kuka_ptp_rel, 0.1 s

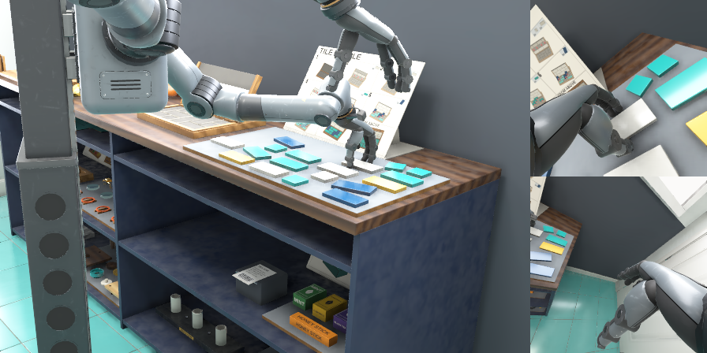R joints 83 133 -79 121 -73 54 -172, 431 -387 333, 0 -1 -100, 100 0 0, 96, tips 17 -13 122, 29 106 123, 6 107 125, -18 107 121. L joints 36 12 -38 76 -2 -83 72, 661 96 28, -1 -1 -100, -88 -47 1, 56, tips 17 -10 123, 27 -83 125, 6 -83 124, -13 -40 67. Torso joints 678. Base. Camera -33 -1364 528, 27 91 -33, 96 -28 3

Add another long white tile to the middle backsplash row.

L: GRIP(56.8)
